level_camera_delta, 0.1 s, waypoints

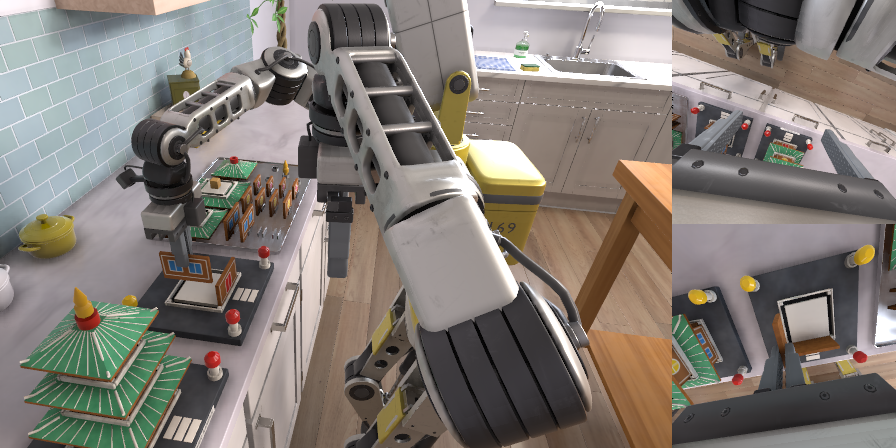R -242 461 582, 0 100 0, 13 0 99, 6. L 14 283 410, 0 100 0, -2 0 -100, 110. Base. Camera 1516, 2 55 84, 100 -4 0

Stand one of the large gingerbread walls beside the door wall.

R499551503500500500501 L500500500 B500500500
